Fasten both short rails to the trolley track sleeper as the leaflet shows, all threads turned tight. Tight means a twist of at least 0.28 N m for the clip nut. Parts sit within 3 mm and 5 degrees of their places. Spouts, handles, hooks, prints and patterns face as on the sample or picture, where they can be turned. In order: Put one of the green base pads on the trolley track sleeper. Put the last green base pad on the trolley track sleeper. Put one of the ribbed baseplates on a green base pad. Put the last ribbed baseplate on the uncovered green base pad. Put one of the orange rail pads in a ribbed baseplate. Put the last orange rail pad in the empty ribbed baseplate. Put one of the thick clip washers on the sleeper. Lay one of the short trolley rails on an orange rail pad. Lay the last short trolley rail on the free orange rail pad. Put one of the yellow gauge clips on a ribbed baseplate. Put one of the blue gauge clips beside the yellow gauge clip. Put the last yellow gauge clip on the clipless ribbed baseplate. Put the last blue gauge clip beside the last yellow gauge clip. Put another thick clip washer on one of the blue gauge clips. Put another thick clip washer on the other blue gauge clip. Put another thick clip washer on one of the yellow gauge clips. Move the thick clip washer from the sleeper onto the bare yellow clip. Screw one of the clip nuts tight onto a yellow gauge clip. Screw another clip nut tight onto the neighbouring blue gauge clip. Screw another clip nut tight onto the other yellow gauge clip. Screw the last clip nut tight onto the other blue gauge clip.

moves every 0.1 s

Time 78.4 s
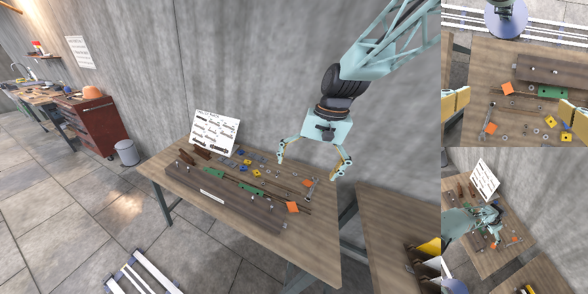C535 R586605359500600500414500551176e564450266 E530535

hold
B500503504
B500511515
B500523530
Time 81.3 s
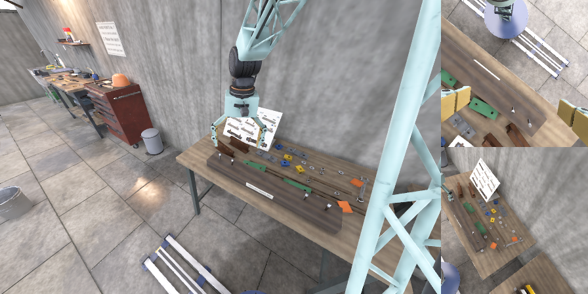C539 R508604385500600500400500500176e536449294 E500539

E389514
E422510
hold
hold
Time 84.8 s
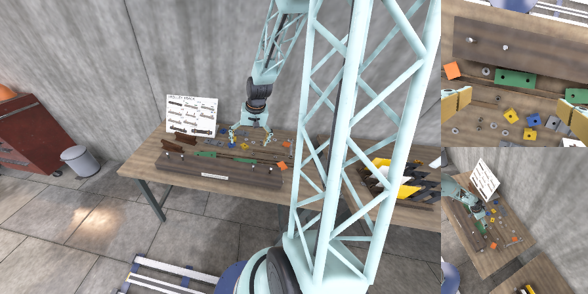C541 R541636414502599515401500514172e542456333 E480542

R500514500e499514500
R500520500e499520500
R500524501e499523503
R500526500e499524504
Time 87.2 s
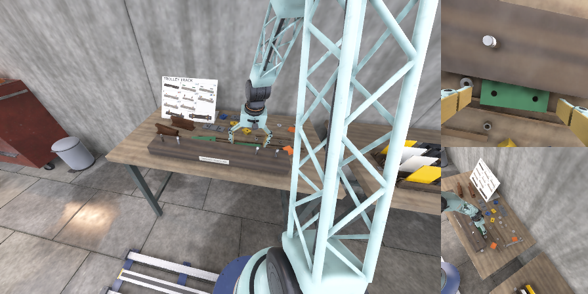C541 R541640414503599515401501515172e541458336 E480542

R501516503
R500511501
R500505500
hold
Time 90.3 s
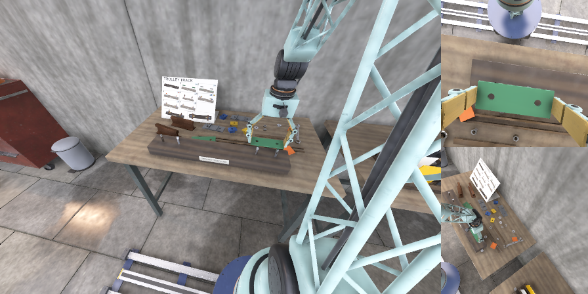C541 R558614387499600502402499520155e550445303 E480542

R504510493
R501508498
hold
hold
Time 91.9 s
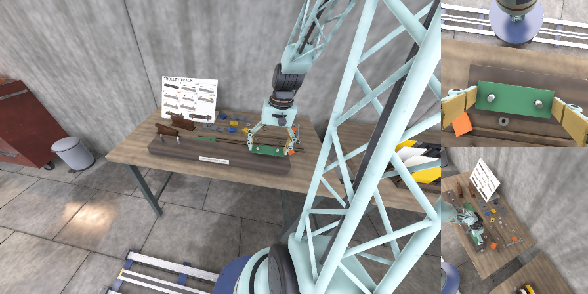C541 R559624385500600498402501520155e551448313 E480542

R500520501
R500514500
R500509499
hold
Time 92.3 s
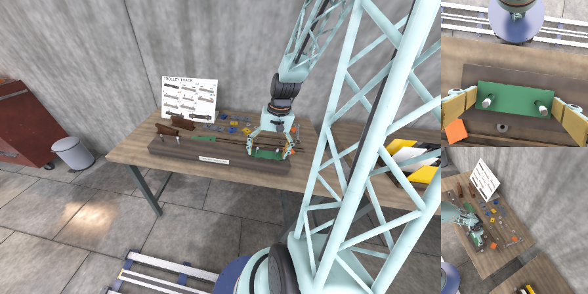C541 R559631385500600498402501520155e551450319 E480542

hold
hold
hold
R500500501500500500512
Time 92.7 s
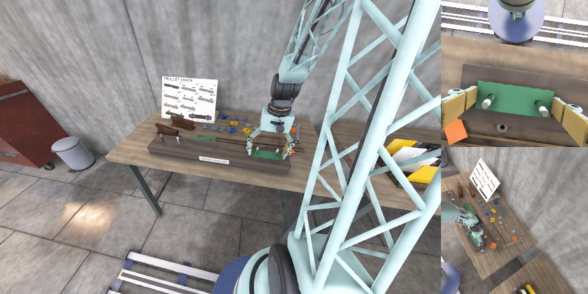C541 R559631385500600498402501520155e552450319 E480542

hold
hold
hold
hold
hold
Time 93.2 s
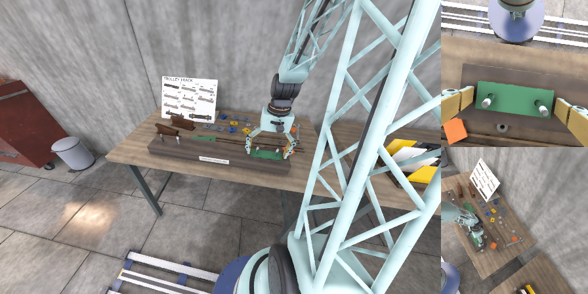C541 R559631385500600498402500520167e552450319 E480542

R500494500
R499486500
R496472501
R492465504500500500505
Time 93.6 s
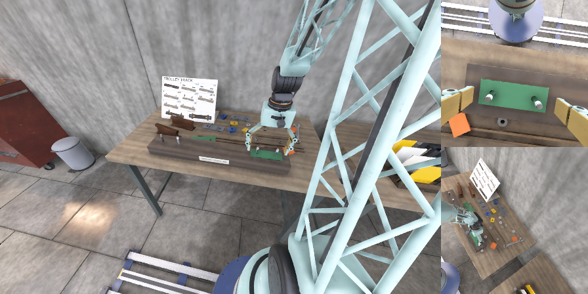C542 R558623385500600499402500520167e551448313 E480542

R481466510501499500500
R470476517501498500500
R457490523501497500500
R448502528502497500500
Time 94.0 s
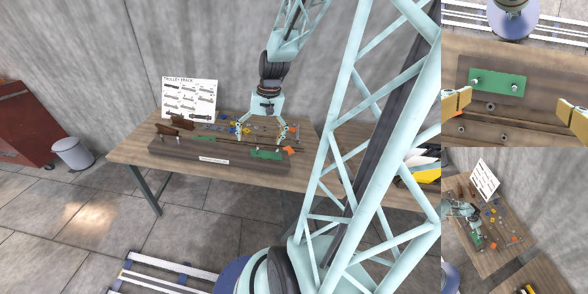C541 R544615393502600501402501517172e545446308 E480542

R442511531503497500500
R441514530504496501500
R441515531504496501500
R441515531504496502500
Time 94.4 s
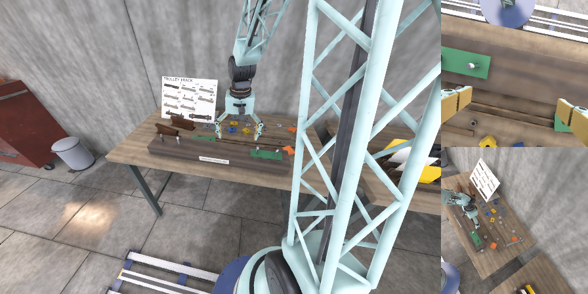C541 R520620406504600505401503513172e534451319 E480542

R441515531505497502500
R441515531505497502500
R440514530505496502500
R442515530504496501500
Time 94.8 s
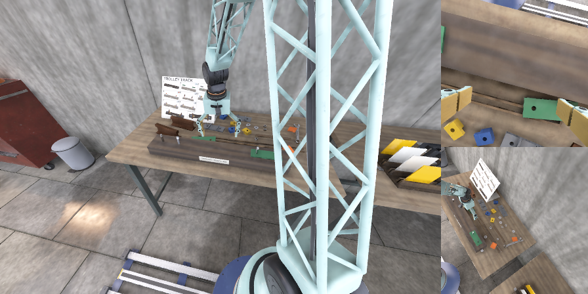C542 R496625419505599510400504508172e521457330 E480542

R445515528504496502500
R448517527504497502500
R458517522504497502500
R468518517
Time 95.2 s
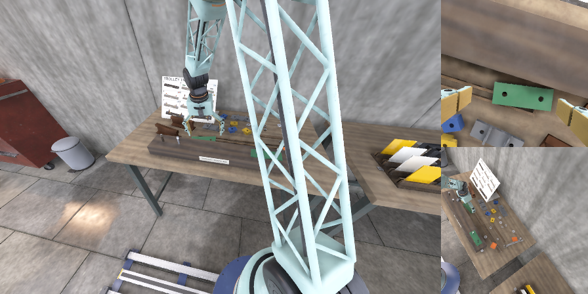C542 R477632429505599513400504504172e509465340 E480542

R482516510503499502500
R491513504
R497507501
hold
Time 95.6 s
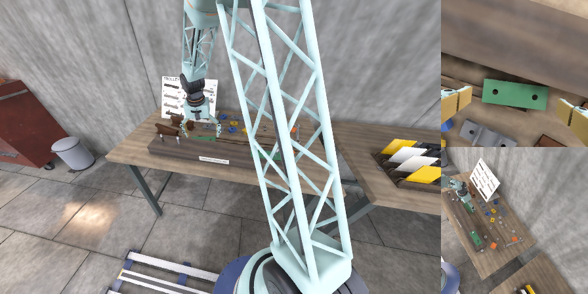C542 R473636431504599515400503504172e505468343 E480542

hold
hold
R500504500
R500509501
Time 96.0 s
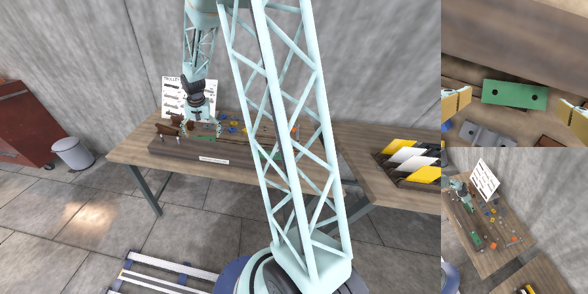C541 R473637431503599515400503504172e505468344 E480542

R500516502
R500518502501499500500
R500515502
R500509501
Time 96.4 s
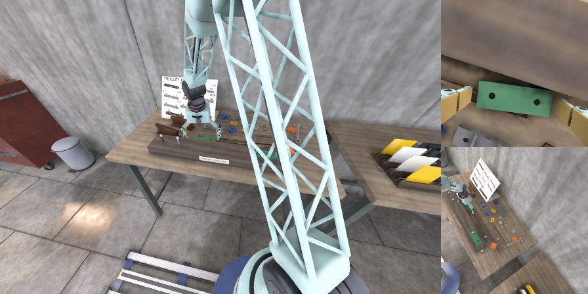C541 R473643432503599516400503503172e504471347 E480542

R500505501
hold
hold
R500500500500500500460
R500501500500500500460
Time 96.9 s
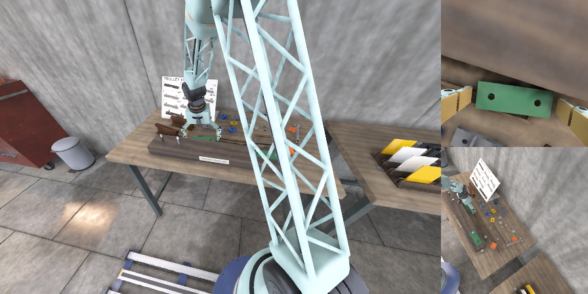C541 R473644432503599516400503503172e503472348 E480542

R500500500500500500460
R500500500
R500500500500500500460
R500500501500500500490
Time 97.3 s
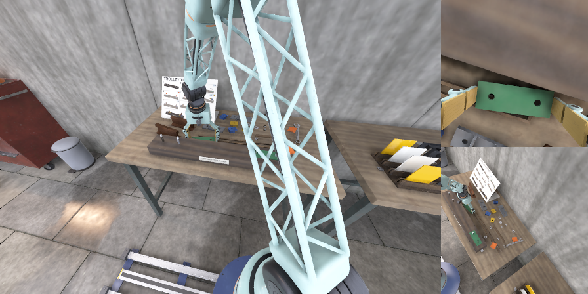C541 R473644432503599516400503503155e503472348 E480542

R500500501500500500490
R500501500500500500490
hold
hold
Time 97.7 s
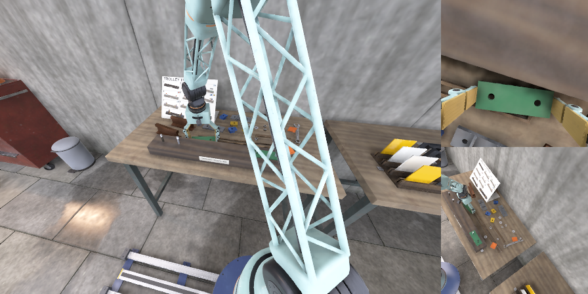C541 R473644432503599516400503503155e503472348 E480542

hold
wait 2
R500495500
R500487500
R500472500
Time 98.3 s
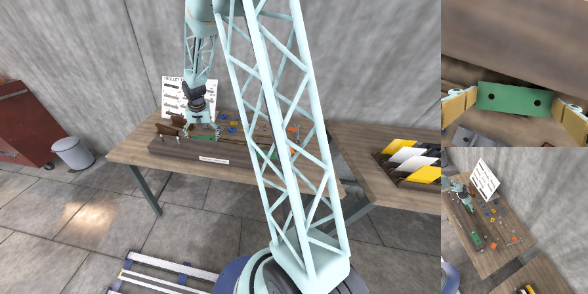C541 R473642432503599516400503503155e504471347 E480542

R499460500
R495451498499501500500
R490450496498502500500
R483459494497502500500
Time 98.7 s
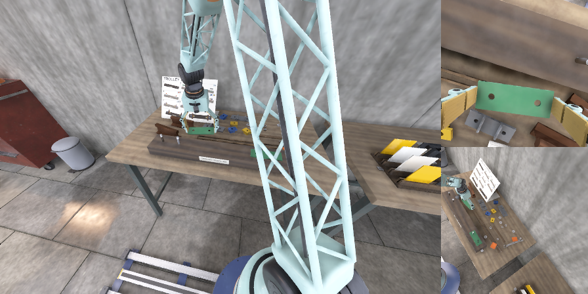C541 R471623431503599516400502504155e508463337 E480542

R477471491496503501500
R468486488495504501500
R459493484494506502500
R453498483494506502500
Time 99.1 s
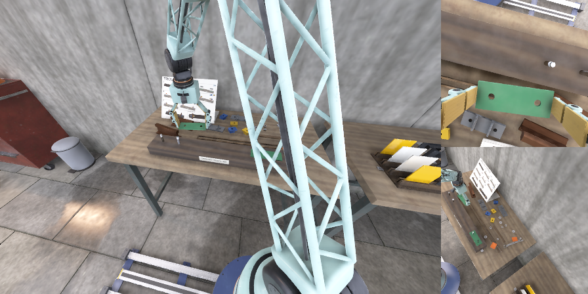C541 R459615427502599510401501510155e503463334 E480542

R452498482493506502500
R457497484494505503500
R466498487495505503500
R478499491
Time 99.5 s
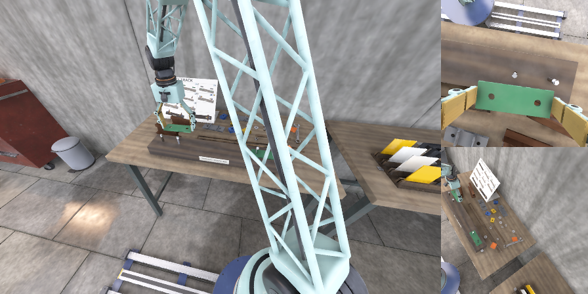C541 R441613420502600502402501518155e495466335 E480542

R486500494497502502500
R494500497
hold
hold
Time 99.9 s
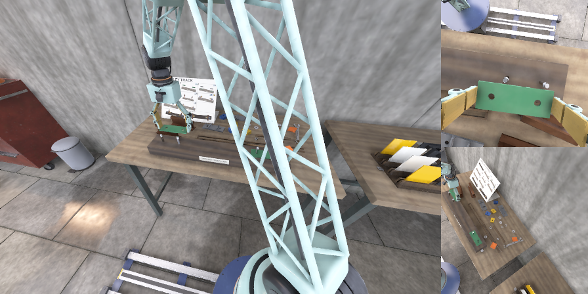C541 R438614418500600500402500520155e493467335 E480542

hold
R495501496
R491502491
R486503485
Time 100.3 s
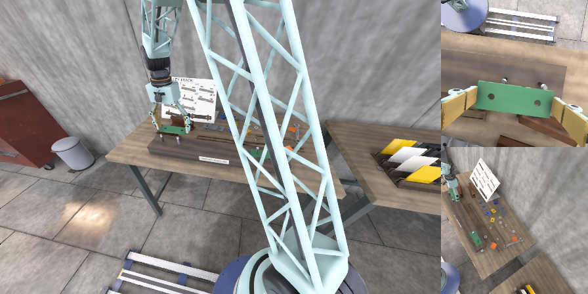C541 R436614417500600500402500520155e493467334 E480542

R484504483
R486506486
R493508492
R498508497
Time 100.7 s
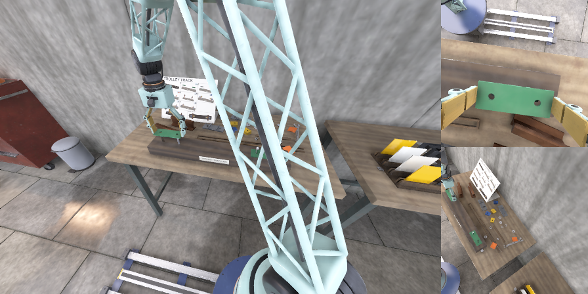C541 R431616411501600500402501520155e489467332 E480542

R499508499
R500510500
R500513500
R500517500
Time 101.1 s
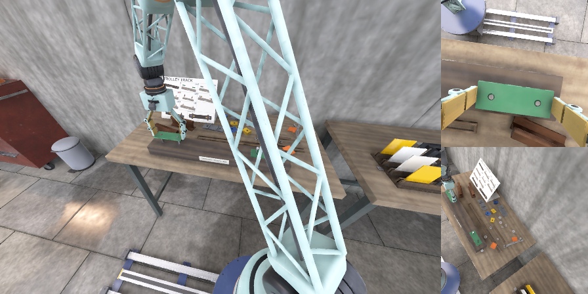C541 R430621411500600500402500520155e488468334 E480542

R500520500
R500521500
R500517500
R500512500
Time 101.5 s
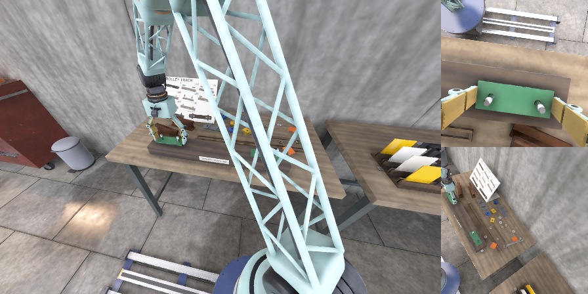C541 R430629411500600500402500520155e486471337 E480542

R500508500
R500504500
hold
R500501500
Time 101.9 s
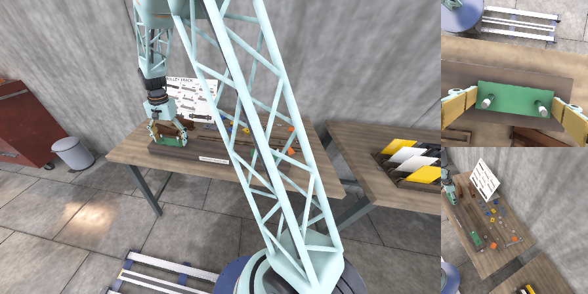C541 R430631411500600500402500520155e485472338 E480542

hold
R500501500500500500512
hold
hold
hold
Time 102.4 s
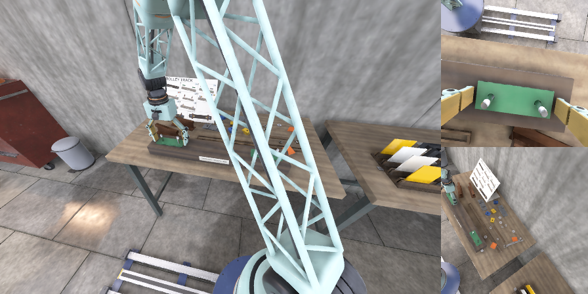C541 R430631411500600500402500520167e485472338 E480542

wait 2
R500493500
R501485500500499500500
R503471503500498500500
R507463507500495500500
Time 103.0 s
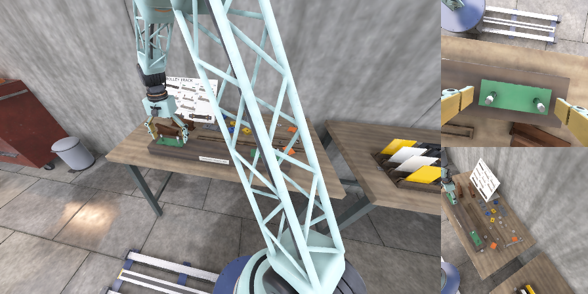C541 R431625411500600500402500519167e488470335 E480542

R514461515500490500500
R523469523499484499460
R533484534499477499460
R541496541499472500460
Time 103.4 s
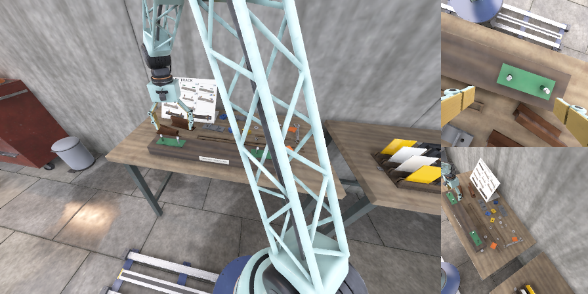C541 R440612421500600500400500496157e495467336 E480542

R546509545500469500460
R547517545501469499460
R545521545501469499460
R545522545501469499460
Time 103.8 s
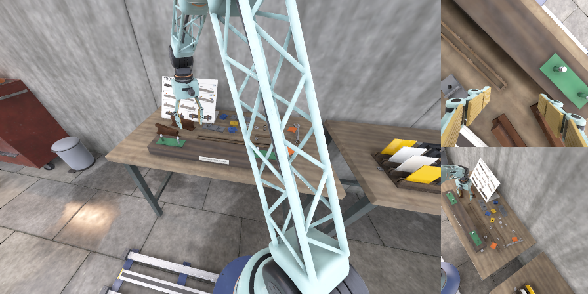C541 R459617439499600499412499452099e503472348 E480542

R546522545502469499500
R545522544502470499500
R542520542502472499500
R537519538502474499500
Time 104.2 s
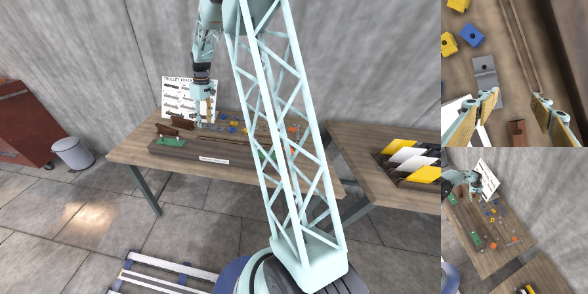C542 R477626457499600498441498419074e510481362 E480542

R531515530502479499500
R524513524502484499500
R516508516502489499500
R510505510502493499500
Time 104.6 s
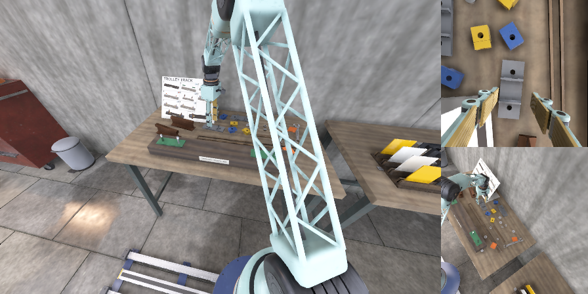C542 R488631467499600498463498407074e515487370 E480542

R504502504
hold
hold
R500506500
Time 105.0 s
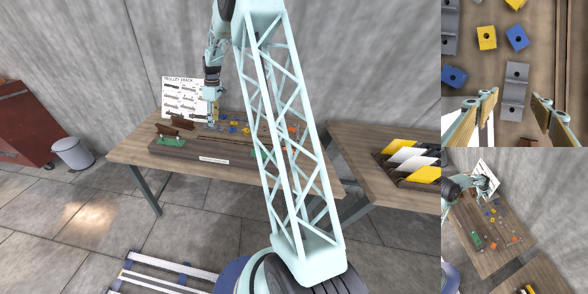C541 R489632468500600500465500406074e515487370 E480542

R501512500
R501519500
R500519500
R500517500
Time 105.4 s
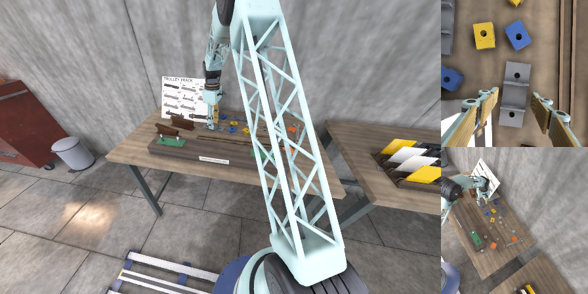C541 R489638468500600500465500406074e514489373 E480542

R500512500
R500506500
R500503500
hold
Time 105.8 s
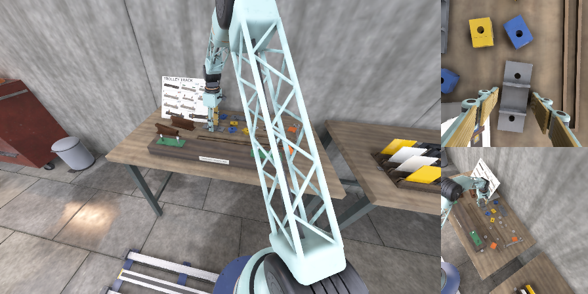C541 R489642468500600500465500406074e514491374 E480542

R500500500500499500460
R500500500500499500460
R500500500500500500460
R500500500500500500460
